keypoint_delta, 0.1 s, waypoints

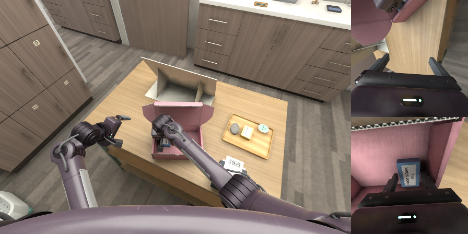R -52 733 384, 0 98 21, -100 0 2, 63. L -245 617 365, 22 80 56, -50 58 -64, 110. Base. Camera 1562, 0 82 58, 100 0 0

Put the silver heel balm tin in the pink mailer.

R501459495499500502499499502 L501499500500500500500501500 B500500501
